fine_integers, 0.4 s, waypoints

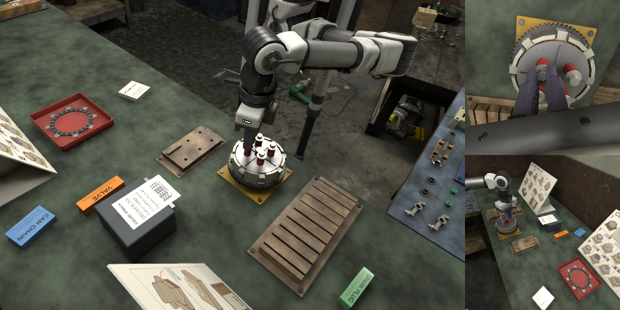R 710 42 117, 0 0 -100, -100 -4 0, 11. Base. Camera 1192 152 610, -64 -20 -74, -36 93 7
71039,4202,11705,-22651,21731,-8,1075,0,0,0

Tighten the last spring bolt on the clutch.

71049,4195,11720,-11494,29215,-36,0,-21,11,0
